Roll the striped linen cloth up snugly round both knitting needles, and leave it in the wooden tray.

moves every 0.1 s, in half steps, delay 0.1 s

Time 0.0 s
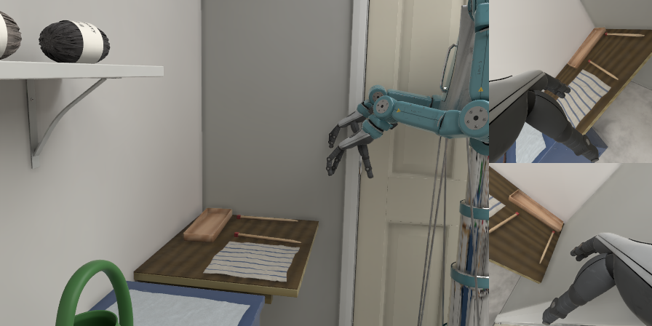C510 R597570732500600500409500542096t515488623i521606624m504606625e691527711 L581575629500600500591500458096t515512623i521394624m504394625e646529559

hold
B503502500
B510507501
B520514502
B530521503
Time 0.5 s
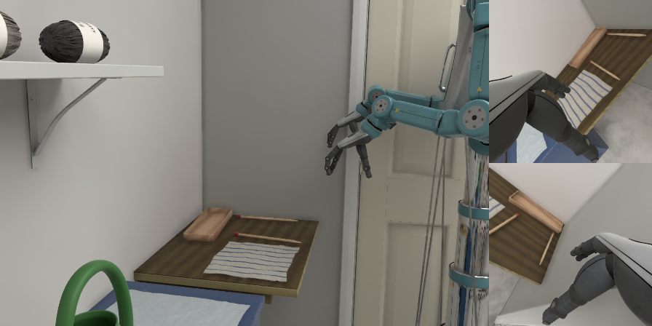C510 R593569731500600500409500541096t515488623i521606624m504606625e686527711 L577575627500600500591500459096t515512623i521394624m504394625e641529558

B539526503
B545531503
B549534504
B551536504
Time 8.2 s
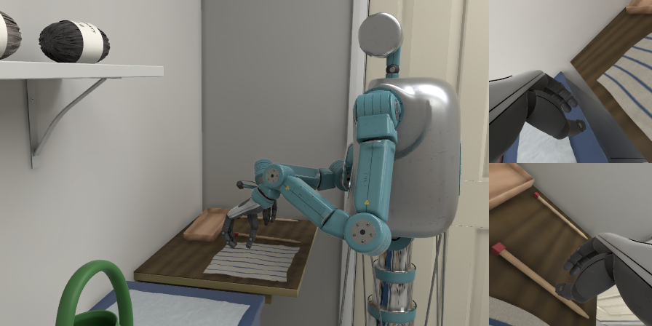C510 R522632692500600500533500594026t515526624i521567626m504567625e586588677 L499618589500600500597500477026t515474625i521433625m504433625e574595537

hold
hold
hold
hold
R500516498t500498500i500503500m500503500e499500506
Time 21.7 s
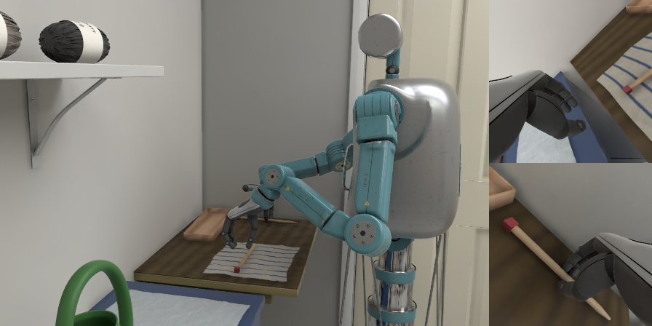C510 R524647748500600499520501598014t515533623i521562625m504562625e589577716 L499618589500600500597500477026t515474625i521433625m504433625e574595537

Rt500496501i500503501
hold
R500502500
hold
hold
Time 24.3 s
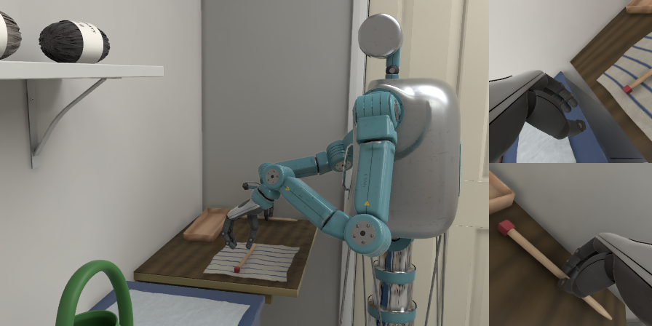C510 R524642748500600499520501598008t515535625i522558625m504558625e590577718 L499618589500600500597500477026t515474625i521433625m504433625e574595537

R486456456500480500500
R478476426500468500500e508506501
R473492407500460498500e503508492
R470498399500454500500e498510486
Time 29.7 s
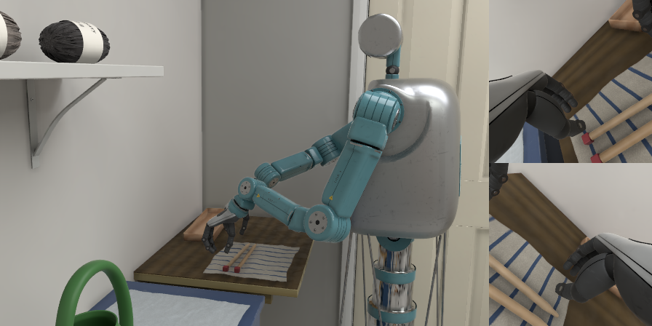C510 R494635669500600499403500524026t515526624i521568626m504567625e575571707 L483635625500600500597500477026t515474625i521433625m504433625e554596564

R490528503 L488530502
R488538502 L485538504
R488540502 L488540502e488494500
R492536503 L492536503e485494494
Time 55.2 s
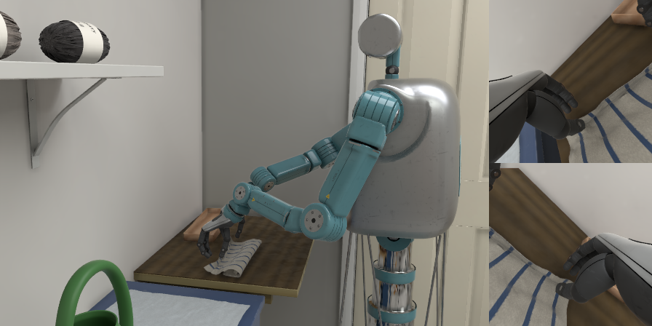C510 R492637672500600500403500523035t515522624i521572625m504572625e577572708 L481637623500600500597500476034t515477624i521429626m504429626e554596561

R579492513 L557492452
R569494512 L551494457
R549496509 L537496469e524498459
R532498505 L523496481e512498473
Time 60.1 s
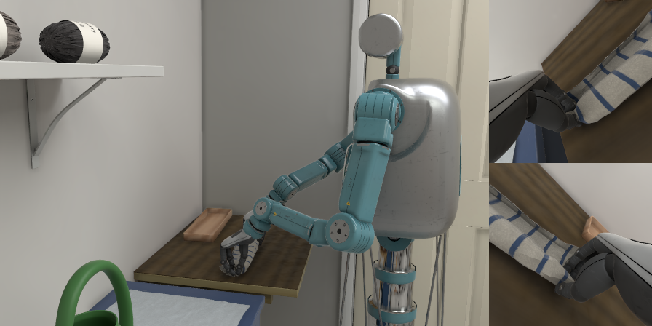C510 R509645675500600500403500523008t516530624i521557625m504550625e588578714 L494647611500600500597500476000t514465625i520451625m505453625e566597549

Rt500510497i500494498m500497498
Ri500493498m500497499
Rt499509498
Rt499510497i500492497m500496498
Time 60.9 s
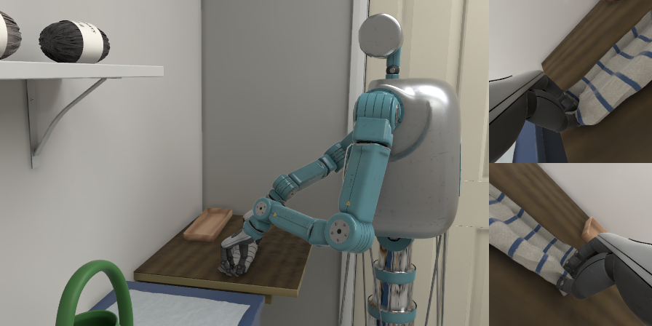C510 R509645675500600500403500524001t517535624i522555625m504547624e588578715 L494646611500600500597500476000t514465625i520451625m505453625e565597549

R504478501m500496499 L500468500
R506462499t499506498i499496499m500497499 L506458499
R510452497t498503499i499498500m500498500 L513454496
R521448495 L521452495
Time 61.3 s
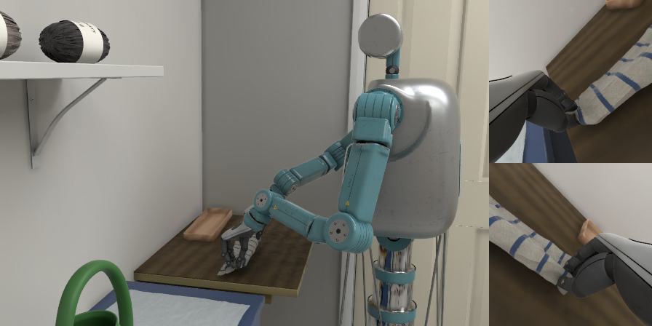C510 R511638674500600500403500524000t517536624i521552625m504547625e589576717 L495638611500600500597500476000t514465625i520450625m505453625e565597548

R525452493i500497499m500497499 L525454493
R521466495t499505499i500496499e504488517 L521464495
R515480496t499507498i500495498 L513480496
R506492499t499505499i500497499 L504492499
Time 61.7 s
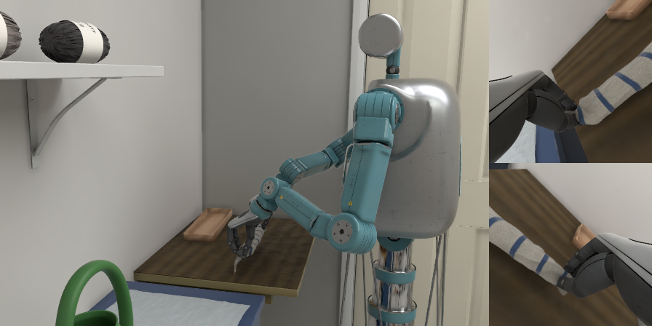C510 R515630673500600500403500524000t517536624i521552625m504546625e590574721 L499631610500600500597500476000t514465625i520450625m505453625e567597546

Rm500498499
hold
L500500500
hold
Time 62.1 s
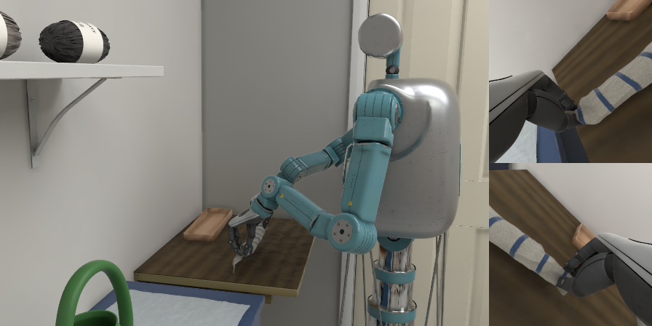C510 R515630673500600500403500524000t517536624i521552625m504546625e590574721 L499630610500600500597500476000t514465625i520450625m505453625e567597546

hold
hold
hold
hold
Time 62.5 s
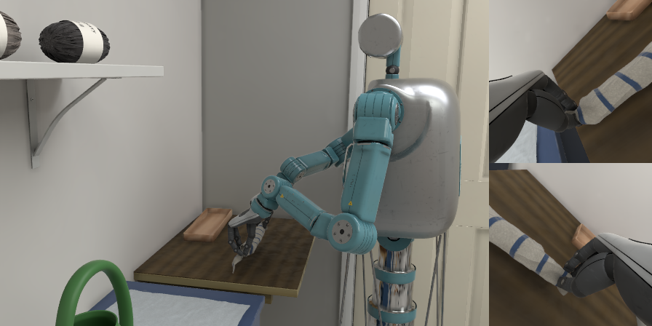C510 R515630673500600500403500524000t517536624i521552625m504546625e590574721 L499630610500600500597500476000t514465625i520450625m505453625e567597546

hold
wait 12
Re507510495
R500498500e521534479
Re533552464
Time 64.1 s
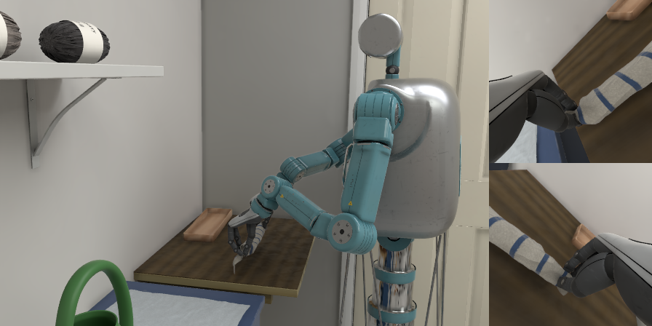C510 R515630673500600500403500523000t517536624i521552625m504546625e592577719 L499630610500600500597500476000t514465625i520450625m505453625e567597546

Re537556455
Re536552449
Re534548442
Re533546436
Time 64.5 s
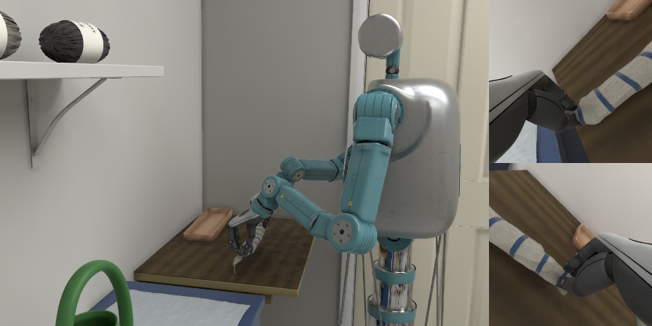C510 R515630673500600499403500523000t517536624i521552625m504546625e600588709 L499630610500600500597500476000t514465625i520450625m505453625e567597546

Re530542430
Re527536425
Re523530421
Re519524422
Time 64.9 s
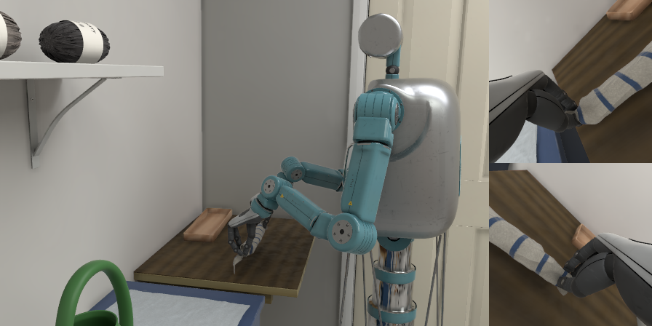C510 R515630673500600499403500523000t517536624i521552625m504546625e606596694 L499630610500600500597500476000t514465625i520450625m505453625e567597546

Rt499506498i499496499
Rt499505498i500497499
hold
R500500500t499505499i500497499
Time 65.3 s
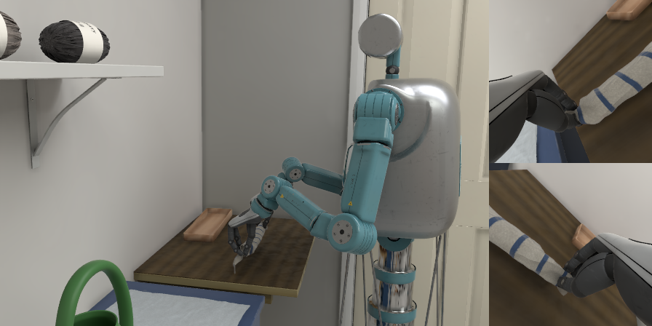C510 R515630673500600500403500523000t517535624i521551625m504546625e607597688 L499630610500600500597500476000t514465625i520450625m505453625e567597546

hold
L500498500
R500498500e497508493 Le493504495
Re495518493 L500498500e488516496
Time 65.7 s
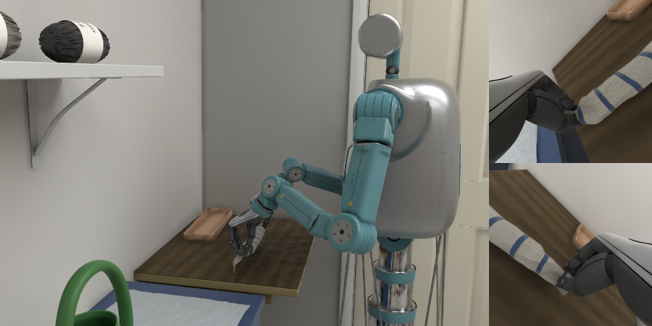C510 R515630673500600500403500523000t517536624i521551625m504546625e607597688 L499630610500600500597500476000t514465625i520450625m505453625e567597546

Re490528499 Le488526500
Re488532502 Le488532502
Re486532502 Le487534504
Re486530500 Le487532504
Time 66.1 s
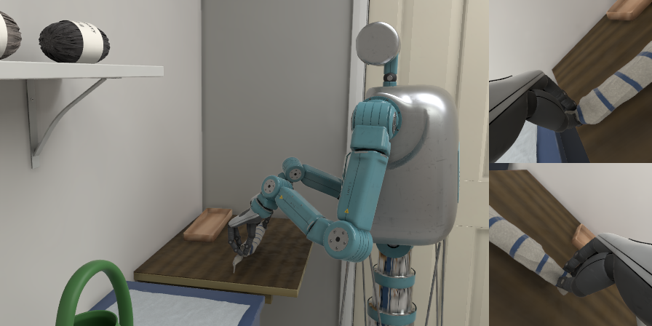C510 R515630673500600500403500524000t517536624i521551625m504546625e606603687 L499630610500600500597500476000t514465625i520450625m505453625e564601546

R500500500e488526500 L500500500e489526505
R500502500e492518501 L500502500e492518503
Re496508501 Le496508501
hold
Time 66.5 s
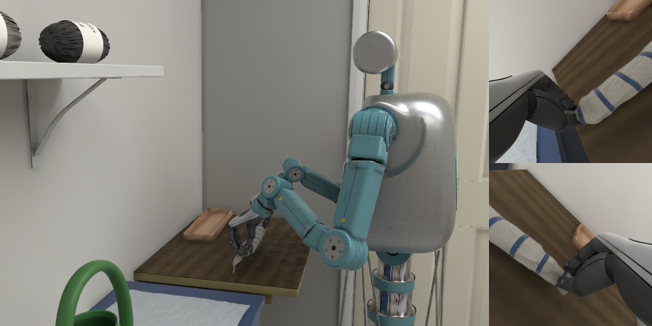C510 R515630673500600500403500524000t517536624i521551625m504546625e604609688 L499630610500600500597500476000t514465625i520450625m505453625e562607547

R500500500
hold
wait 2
B503501497
B515503487
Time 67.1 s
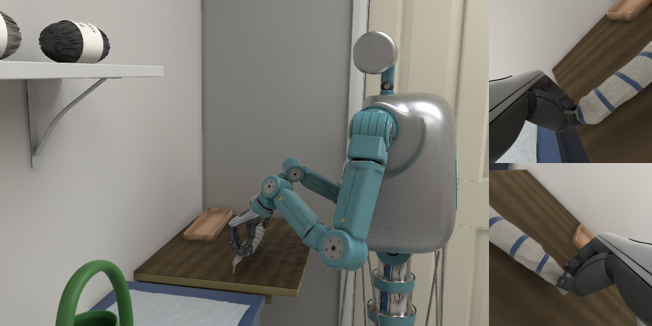C510 R515630673500600500403500524000t517536624i521551625m504546625e604608688 L499630610500600500597500476000t514465625i520450625m505453625e562607547

B531505474
B543507463
B546508461
B539507466
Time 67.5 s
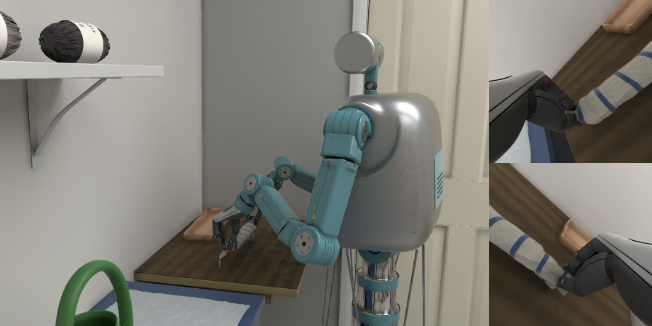C510 R504630688500600500406500533000t517536624i521551625m504546625e594608693 L482631626500600500594500467000t514465625i520450625m505453625e538607557

B525504477
B509501491
hold
hold
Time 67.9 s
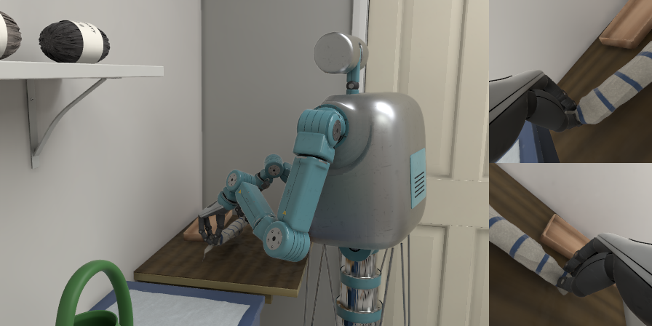C510 R501630694500600500407500537000t517536624i521551625m504546625e591608695 L476631633500600500593500463000t514465625i520450625m505453625e529607562

hold
hold
hold
hold
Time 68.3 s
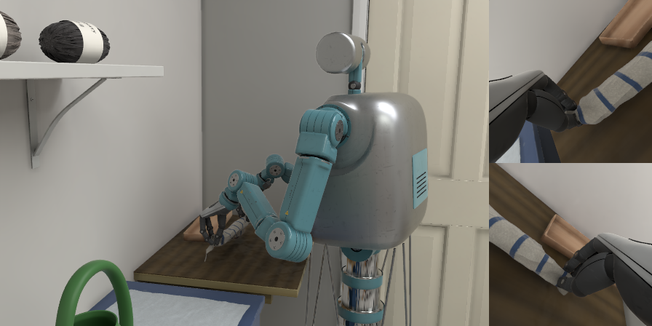C510 R501630693500600500407500537000t517536624i521551625m504546625e591608695 L477630632500600500593500463000t514465625i520450625m505453625e530607561

hold
hold
hold
hold
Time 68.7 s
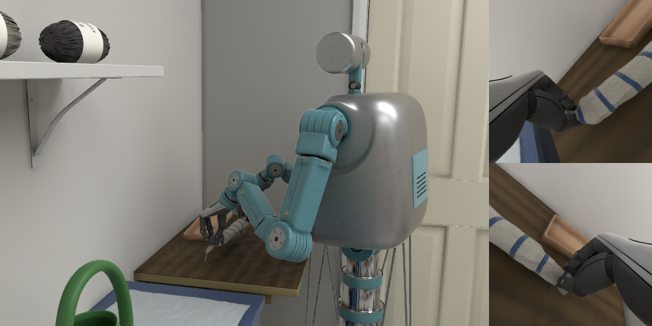C510 R501630693500600500407500537000t517536624i521551625m504546625e591608695 L477630632500600500593500463000t514465625i520450625m505453625e530607561

hold
R499500518502500500500e501496524 L503500519500498500500
R498502540504498499500e500488555 L508502540500496500500
R496504568506496499500e503478581 L513502564500494500500
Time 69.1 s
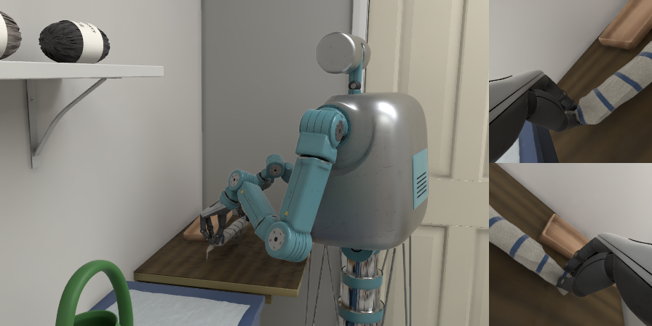C510 R501630697500600501407500536000t517536624i521551625m504546625e591607700 L477631636500600500593500464000t514465625i520450625m505453625e530608565

R496504586506496499500e505476577 L517504581500492502500
R496504598508496499500e507478564 L519504596502490502500e490502585
R496504602508496499500 L520504600502490502500e469490578
R495504604510496497500 L520504602502490502500e466484580
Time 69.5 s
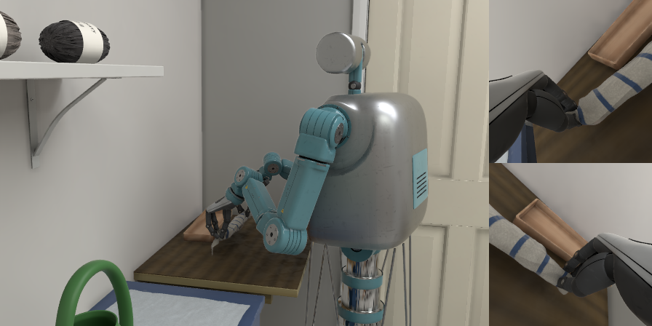C510 R500631717501600507406499534000t517535624i521551625m504546625e592602715 L481631655499600500596501471000t514465625i520450625m505453625e526608582

R495506604510496497500t499506498i499496499 L520504600500490500500e485484589
R495504604510496499500t499508498 L522504600502490500500e505484596
R495504604510496499500t499506498 L520504602502490502500e501474593
R490506602510496499500 L510504598501490504500e478462584
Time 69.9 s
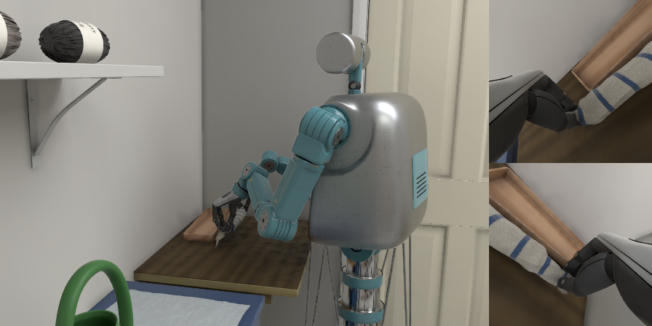C510 R499632737502599514405498531000t516536624i521551625m504547625e592599722 L484633674498600500597502477000t514465625i520450625m505453625e525606597

R479506594510496503500 L495504592503492507500e461450575
R461506573509496507500t500507498 L470506570505494511500e452450554
R444504551508498513500 L447504547504496515500e451454533
R429504528508500515500 L430506524504498517500e451460517
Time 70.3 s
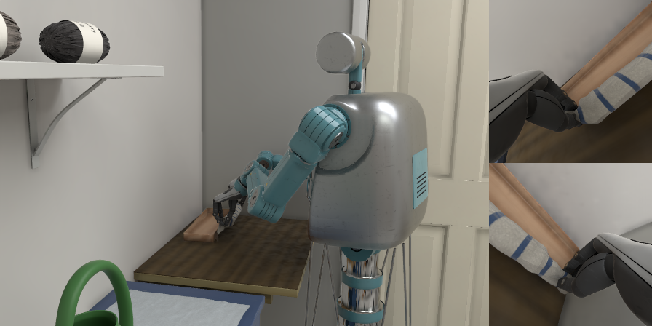C510 R490634756497598521404491528000t516535624i520551625m504547625e586592727 L479634693490599501598510483000t514465625i520450625m505453625e515594614

R423504519508500517500 L425506516506500517500e452462507
R421504513507500519500 L424506511506500517500e456460508
R424506511507500519500 L426506512504500517500e464462513
R432510510507500521500 L436510509503502521500e478470515
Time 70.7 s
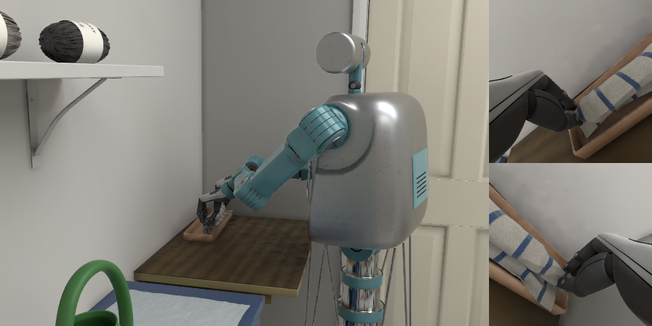C510 R474635760485596525406478527000t516535624i520551625m504547625e573587723 L462635696477597504596523484000t514465625i520450625m505453625e506585617

R444516508507500523500 L452518507505502523500e492482513
R475526503510500528500 L484528502506500529500e508496511
R505536497512500532500 L508536497505500533500e521510511
R521536495511500536500 L523534497507500533500e531520510
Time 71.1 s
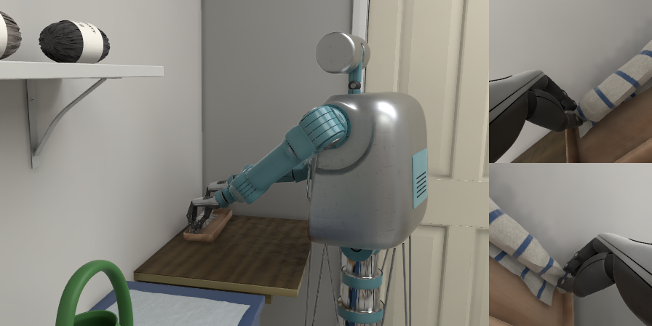C510 R467640761467589531413459525000t516535624i520551625m504547625e570589718 L456640696458590507589543485000t514464625i520450625m505453625e507584620

R521524495511500534500 L521524497508500531500e536520513
R515516496508500527500 L517516496505500525500
R510512497505500519500t499506499 L510510497503500519500
Rt500506498
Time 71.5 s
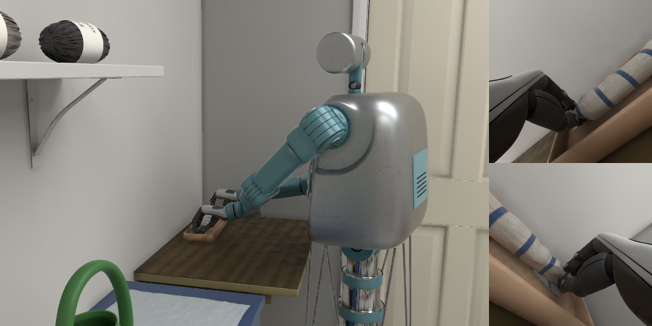C510 R469643760450579535422441523000t516536624i520551625m504547625e574595713 L459643696442581510580558487000t514464625i520450625m505453625e512586622

Rt500507498i500495498 L502502500
R502506500t500507498i500494498m501496498
Rt500508498
Rt500510497i499493497
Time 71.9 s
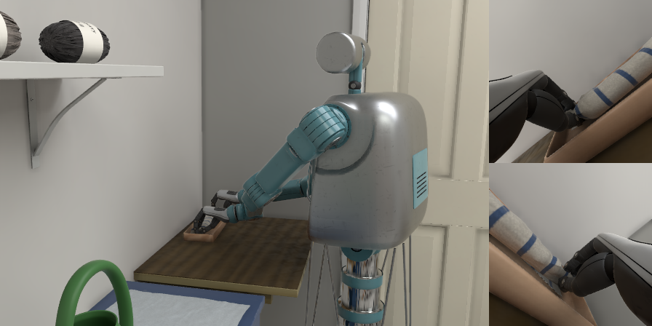C510 R469643760448578535424439522000t516537624i521552626m504548626e574596711 L459643696440580510579560487000t514464625i520450625m505453625e514587623

Ri499492497m500495498
Rt500512496i499491496m500494497
R500504500
R500500500
Rt500508497i500496498m501500498 Lt502487496i500506498m500500499
Rt500500499i500504500m500509500 Lt502497498i501495500m499491500
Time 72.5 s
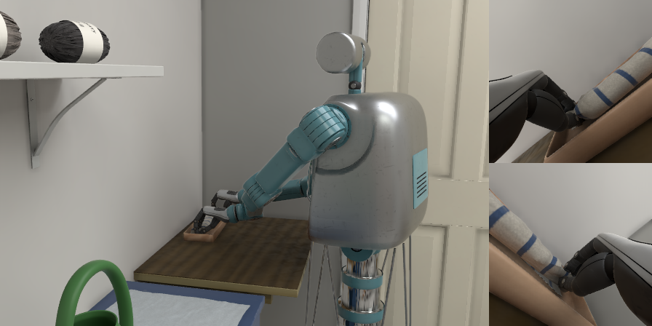C510 R469643760448578535424439522000t516537624i521552625m504547626e575596711 L459643696440580510579560487000t514464625i520450625m505453625e514587623

Rt499495500i500510500m500513500 Lt501504499i501488501m500486500
Rt499493501i500510500m500513500 Lt501506500i500488500m500487500
Li500489499
Rt500497500i500503500m500503500 Lt500503500i500495499
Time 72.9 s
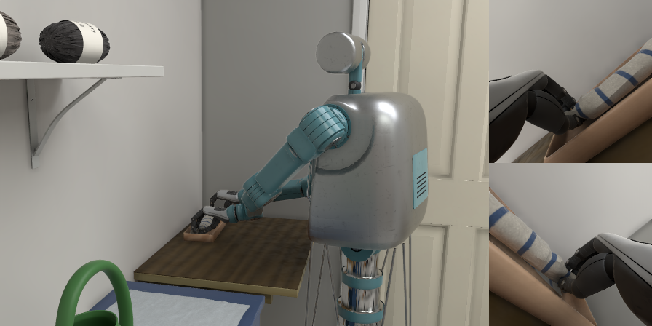C510 R470643760449578535424440522013t515532624i521561625m504561625e575596711 L459643696440580510579560487013t515467624i521440626m504440625e514587623

Li500499499
R500498500 L500498500i500501500
R502484500 L502484500
R504470501t500497500i500503500m500503500 L502468498t500503500i500497500m500497500
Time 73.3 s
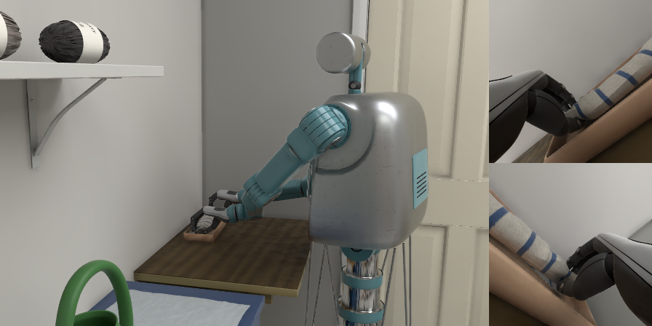C510 R469642760449578535424440522017t515531624i521563625m504562625e576596712 L459643696441580510579560487017t515469624i521437625m504438625e513587622

R508456497t500492500i500509500m500509500 L507454495t500509500i500492500m500491500
R513446494500500498500t500490500i500510500m500511500 L513446492500500498500t500510500i500490500m500489500
R527442484499500494500 L527442484499500494500m500492500
R540438473497500492500 L540438473497500492500e461494462
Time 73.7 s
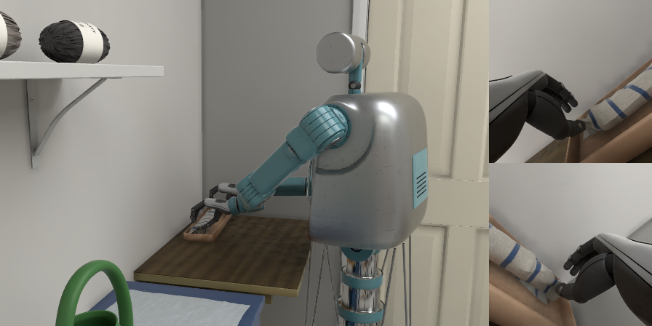C510 R472632759450579536423440522034t515523624i521571625m504571625e584599715 L462633695441580510579559487034t515477624i521429625m504429625e506586615

R545444468497500492500 L545440468497500492500
R543450468497500492500 L543450470497500492500
R532464476497500493500 L532466476497500492500
R520478485499500496500 L520478485499500494500
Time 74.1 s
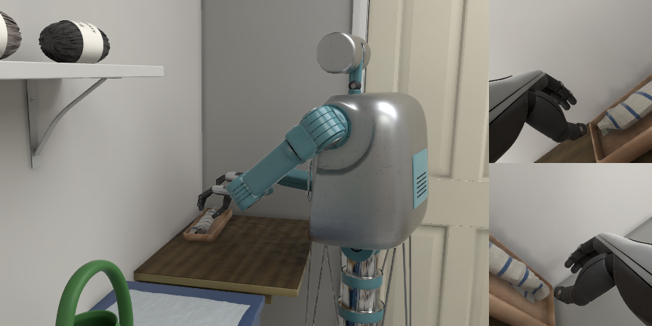C510 R481621753455583534419446524038t515520624i521573625m504574625e594602717 L471621689447584509583554486038t515479624i521427626m504427625e501586609

R509490493 L509490493
hold
hold
R500500502
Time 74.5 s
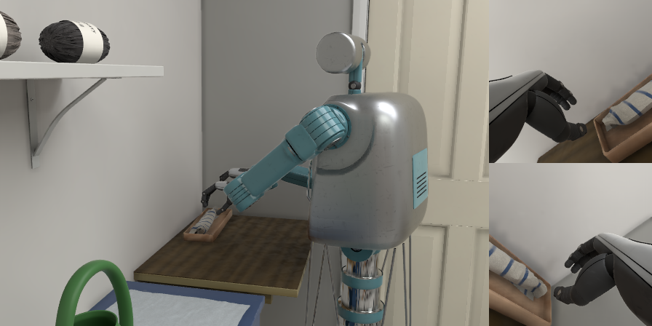C510 R483619752456583534418447524038t515520624i521573625m504574625e595602717 L473619687449585509584552486038t515479624i521427626m504427625e501586608

hold
hold
hold
hold
